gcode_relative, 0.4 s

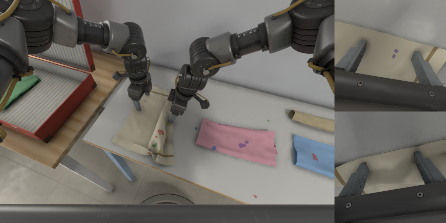R 505 -25 18, 6 25 -96, -97 24 0, 80. L 565 106 16, 0 0 -100, 94 -35 0, 80. Base. Head 0 55. Camera 122 0 566, 57 0 -82, 0 -100 0

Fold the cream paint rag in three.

T1 G91 G1 X0.1 Y0.0 Z-2.5
T2 G91 G1 X0.3 Y0.2 Z-3.7
